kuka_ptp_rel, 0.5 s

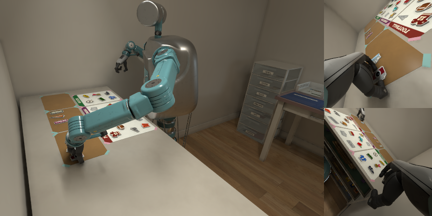R joints -29 45 60 133 92 -89 -33, 285 -410 132, 0 0 -100, 76 65 0, 28, tips 16 17 106, 16 77 108, 6 43 74. L joints 69 76 -84 82 125 -46 -73, 466 429 -4, 0 0 -100, -55 83 0, 22, tips 16 -21 107, 17 -72 108, 6 -44 75. Torso joints 261. Base. Camera 282 1113 535, -20 -89 -41, -98 19 7

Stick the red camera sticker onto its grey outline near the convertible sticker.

R: GRIP(27.6)
L: PTP_REL {A1 0.28, A2 0.22, A3 0.14, A4 0.26, A5 -0.24, A6 -0.32, A7 0.39}
L: GRIP(5.7)
L: SET_thumb({thumb_x 0.6, thumb_y -7.7, thumb_z -2.5})
L: SET_index({index_x 1.8, index_y 10.5, index_z -3.7})
L: SET_middle({middle_x 0.0, middle_y -0.1, middle_z -6.4})
